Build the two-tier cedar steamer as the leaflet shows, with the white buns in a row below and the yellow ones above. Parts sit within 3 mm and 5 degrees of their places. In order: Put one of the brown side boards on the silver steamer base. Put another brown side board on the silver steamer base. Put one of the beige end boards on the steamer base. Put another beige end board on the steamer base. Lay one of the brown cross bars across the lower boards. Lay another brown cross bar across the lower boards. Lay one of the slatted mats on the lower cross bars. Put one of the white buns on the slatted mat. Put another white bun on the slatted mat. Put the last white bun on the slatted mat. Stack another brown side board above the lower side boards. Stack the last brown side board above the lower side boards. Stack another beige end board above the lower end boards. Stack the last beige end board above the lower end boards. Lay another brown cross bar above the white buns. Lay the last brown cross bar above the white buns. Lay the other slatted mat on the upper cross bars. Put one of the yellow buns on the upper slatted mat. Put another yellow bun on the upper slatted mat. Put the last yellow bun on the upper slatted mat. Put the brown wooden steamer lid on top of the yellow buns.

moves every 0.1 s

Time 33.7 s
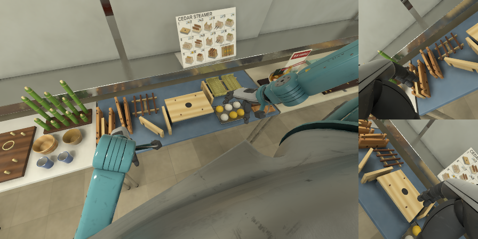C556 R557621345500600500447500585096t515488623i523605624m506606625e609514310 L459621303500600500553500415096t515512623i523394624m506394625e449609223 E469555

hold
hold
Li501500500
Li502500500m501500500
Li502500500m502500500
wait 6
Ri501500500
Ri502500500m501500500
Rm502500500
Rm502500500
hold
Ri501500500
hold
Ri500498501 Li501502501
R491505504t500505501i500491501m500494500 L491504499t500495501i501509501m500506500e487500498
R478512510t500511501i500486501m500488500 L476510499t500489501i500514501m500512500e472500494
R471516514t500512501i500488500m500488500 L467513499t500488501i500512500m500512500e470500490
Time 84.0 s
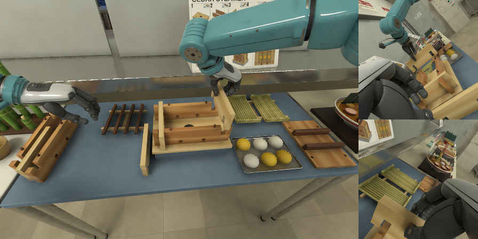C545 R535574357499597525599498510011t516533624i524559626m507559625e567510303 L438573325539591512413541473018t515470624i524437626m507436625e373547250 E495545

R500505501498500500500
R500505501498499500500
R500506500
R500506500499500500500
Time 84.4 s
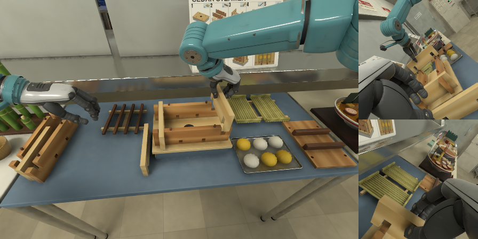C545 R535577358499597522599498511011t516533624i524559626m507559625e567511304 L438572325539591512413541473018t515470624i524437626m507436625e373547250 E495545

R500506500
R500505500
R500505500
R500505500
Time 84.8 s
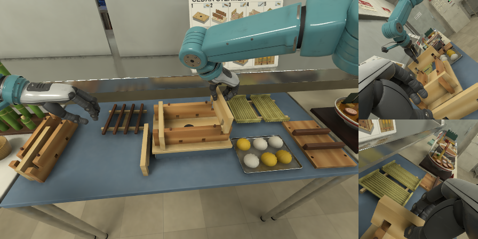C545 R535579358499598522599498510011t516533624i524559626m507559625e567513304 L438572325539591512413541473018t515470624i524437626m507436625e373547250 E495545

R500505500
R500506500
R500506499
R500505499
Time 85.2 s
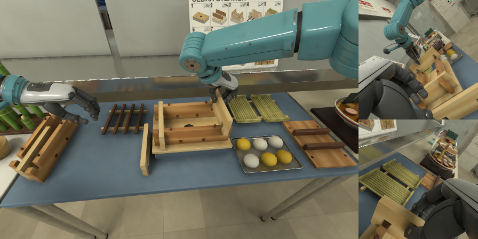C545 R535581357499598522599498510011t516533624i524559626m507559625e567514305 L438572325539591512413541473018t515470624i524437626m507436625e373547250 E495545

R500505500t502514496i499494498m499492497
R500505500
R500505500
R500505500
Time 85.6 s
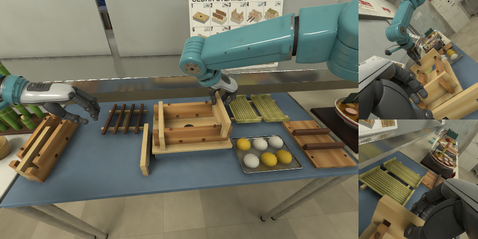C545 R535584357499598522599498510011t516533625i524559626m506559625e567515305 L438572325539591512413541473018t515470624i524437626m507436625e373547250 E495545

R500506500
R500506500
R500505500
R500505500
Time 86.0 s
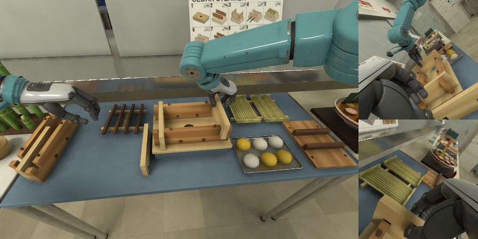C545 R535586357499598522599498510011t516533625i524559626m506559625e566517305 L438572325539591512413541473018t515470624i524437626m507436625e373547250 E495545

R500505500
R500506500
R500506500
R500506500
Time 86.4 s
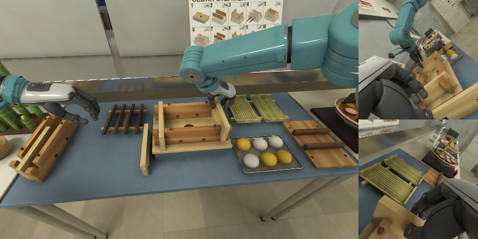C545 R535589357499598522599498510011t516533625i524559626m506559625e566518306 L438572325539591512413541473018t515470624i524437626m507436625e373547250 E495545

R500505500
R500505500
R500505500
R500505500
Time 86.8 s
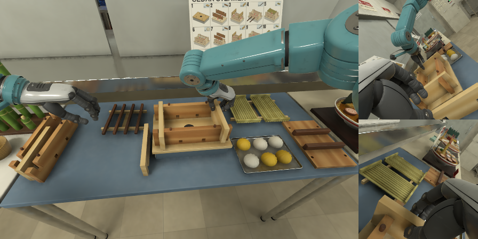C545 R535591357499598522599498510011t516533625i524559626m506559625e566519306 L438572325539591512413541473018t515470624i524437626m507436625e373547250 E495545

R500505500
R500506500
R500506500
R500505500
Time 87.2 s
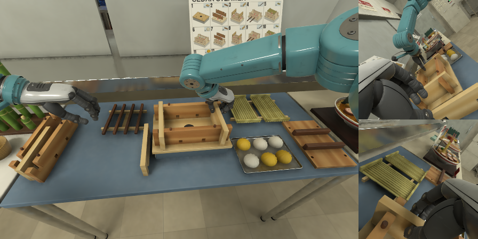C545 R535593357499598522599498510011t516533625i524559626m506559625e566521307 L438572325539591512413541473018t515470624i524437626m507436625e373547250 E495545

R500505500
R500504500
hold
hold
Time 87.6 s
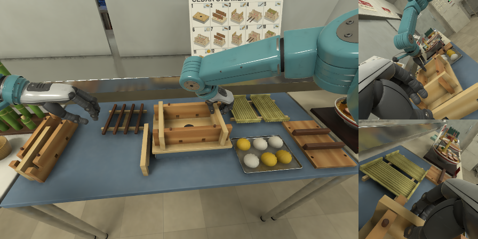C545 R535594358499597522599498510011t516533625i524559625m506559625e566522307 L438572325539591512413541473018t515470624i524437626m507436625e373547250 E495545

R500502500t500507498i499497499m500496498e497498500 L502511508499503503500
Rt499500500i500499500m500499500 L505523518498505507500
Rt500499500i500501500m500501500 L508533527498506510500
R500502500t500498500i500502500m500502500 L509539532498507512500
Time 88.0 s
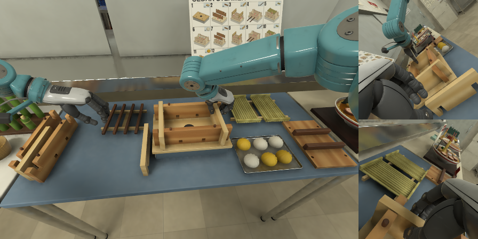C545 R535594357499598522599498510014t516531625i524560626m506560626e565521307 L440583333529595507407530479018t515470624i524437626m507436625e378549259 E495545

Rt500498500i500503500m500503500 L509542533498508514500
R500498500t500498500i500503500m500503500 L509543534498509514500
R500486500t500493500i500508500m500508500 L510543534498509514500e545504541
R500471500 L510542533499508514500e550503539
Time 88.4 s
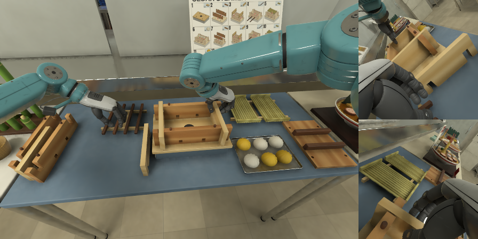C545 R535591357499598522599498510025t515527625i524566626m506566626e565520306 L443602347511599500401511491018t515470624i524437626m507436625e394553278 E495545

R501456500500498500500t500496500 L507533527500506512500e546502531
R503449499501494499500 L505524519500504509500
R506458497502485498500 L502512510501502505500
R510474496502477496500 L501504504501501502500
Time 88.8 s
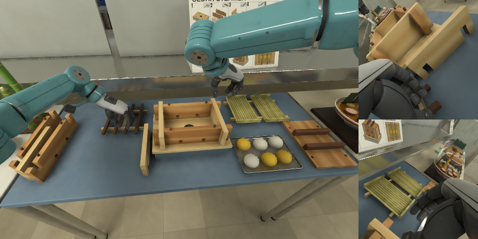C545 R537573357498597524597496526030t515524625i524569626m506569626e571509302 L445610354500600500400500496018t515470624i524437626m507436625e410554288 E495545

R512489496503473496500 L500501501
R512497496503472496500e534490486
R512500495503472496500e535492484
R512500495503472496500e535497484
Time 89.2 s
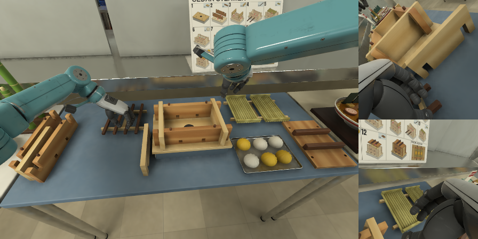C545 R542571355493596527577488562030t515524625i524570626m506569626e585505296 L445611354500600500400500497018t515470624i524437626m507436625e410554288 E495545

R513501495503472496500e541507484
R513501496503472496500e545515483
R512501496504472496500e543518481
R512501496504472496500e544524478
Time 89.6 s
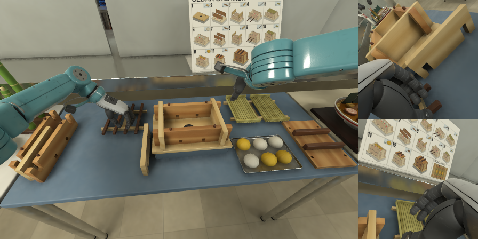C545 R547571353488595528545480587030t515524625i524570626m506569626e603509289 L445611354500600500400500497018t515470624i524437626m507436625e410554288 E495545

R513500495503472496500
R513501496503472496500e539525472
R513500496503472496500e535527471
R513501496503472496500e530522470
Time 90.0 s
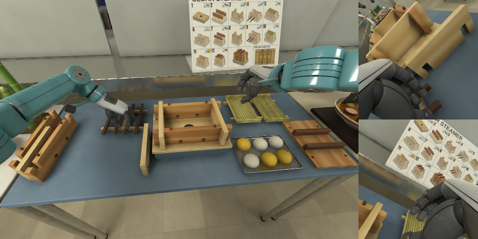C545 R552571351483595526504474597030t515524625i524570626m506569626e620520278 L445610354500600500400500496018t515470624i524437626m507436625e410554288 E495545

R513501496503472496500e524520472
R514501495503472496500e520520474
R516501495503473497500e516515475
R516501495504474498500
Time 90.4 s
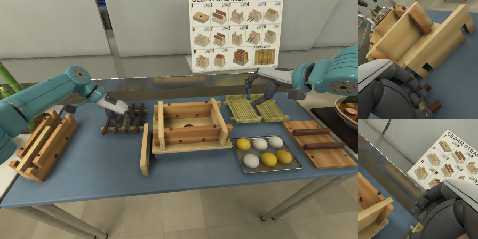C545 R558572349478595522465471589030t515524625i524570626m506569626e629528267 L445611354500600500400500497018t515470624i524437626m507436625e410554288 E495545

R516500496504475498500
R517500496503477499500e507515489
R518501495503477499500e505518492 Le498502500
R520502493504475499500e503516495 L500500500e500501500
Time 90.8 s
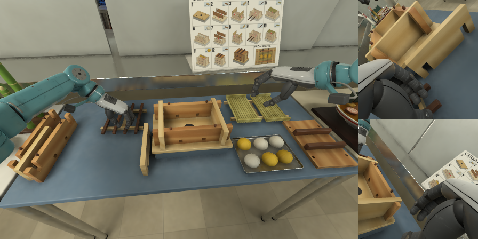C545 R566571347472594519437467570030t515524625i524570626m506569626e632533261 L445610354500600500400500496018t515470624i524437626m507436625e409554288 E495545

R521500492504473500500 Le503497500
R524501491504472501500
R526501492504471501500
R528502492504471502500
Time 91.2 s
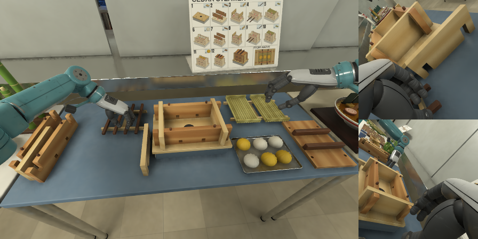C545 R577572344465593512415463537030t515524625i524570626m506569626e632536262 L445611354500600500400500496018t515470624i524437626m507436625e410554288 E495545

R527501491504472502500
R523500492503477502500
R517500494502483501500
R508501496501490500500
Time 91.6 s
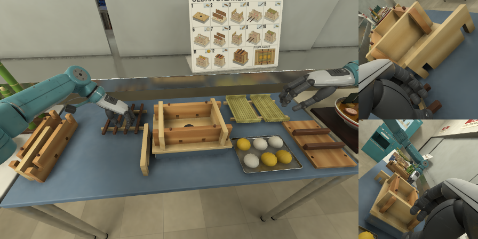C545 R585572340459591505409459509030t515524625i524570626m506569626e629537269 L445611354500600500400500496018t515470624i524437626m507436625e410554288 E495545

R502501499
hold
hold
hold
hold
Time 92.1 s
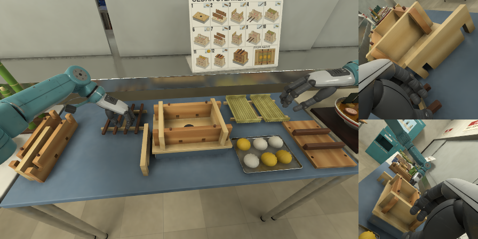C545 R586573340459591504409459508030t515524625i524570626m506569626e628537270 L445611354500600500400500496018t515470624i524437626m507436625e410554288 E495545

L501506500
L501513500
L501517500
L500517500
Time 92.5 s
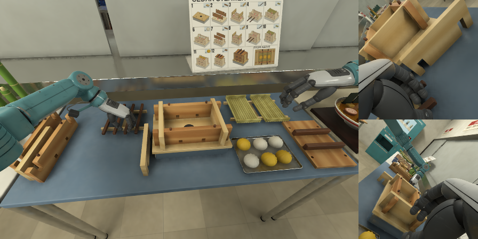C545 R586573340459591504409459508030t515524625i524570626m506569626e628537270 L445616354500600500400500496018t515470624i524437626m507436625e411556288 E495545

L500511500
L500504500
hold
hold
Lt500497500i500504500m500503500
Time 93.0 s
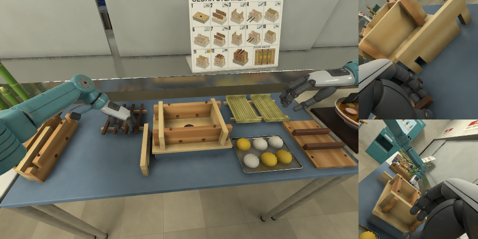C545 R585572340459591504409459508030t515524625i524570626m506569626e628537270 L445618354500600500400500496018t515470624i524437626m507436625e412557288 E495545

Lt500495500i500506500m500505500
Lt500495500i500507500m500505500
Lt500495500i500507499m500505500
Lt501500500i500502499m500505500
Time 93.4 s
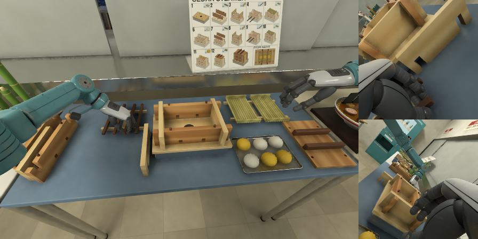C545 R586573340459591504409459508030t515524625i524570626m506569626e628537270 L445618354500600500400500496009t515467625i524443626m507442626e412557288 E495545

Lt501496499i500503499m500501499
Lt501491497i499504498m499502498
Lt501485495i498507498m499504497
L500499499t501485495m499505497
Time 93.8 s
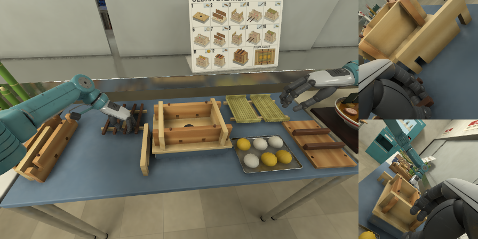C545 R586573340459591504409459508030t515524625i524570626m506569626e628537270 L445618354500600500400500496008t515465624i524443625m506442625e412557288 E495545

L500492497i498508498m500506498
L500482496t502487496
L501472494i499508497
L501464492
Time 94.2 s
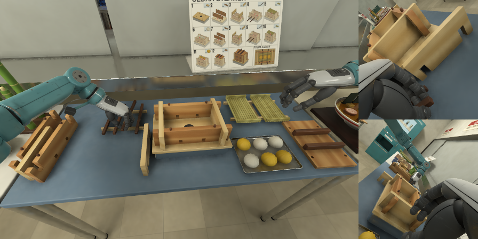C545 R586573340459591504409459508030t515524625i524570626m506569626e628537270 L445609352500600500400500496007t514465624i524444626m507442625e407555287 E495545

L504456492e483477495
L510452491
L524458481
L537469470499499499500
